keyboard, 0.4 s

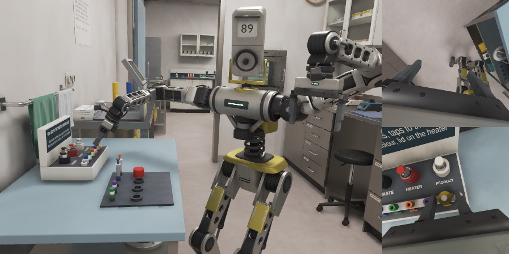R -424 368 1335, -54 84 -5, -9 0 100, 42. L 338 149 789, 0 100 0, -74 0 68, 110. Base. Camera 1268, 1 21 98, 100 -3 0

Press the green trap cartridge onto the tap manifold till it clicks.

R> d20 r34 s7
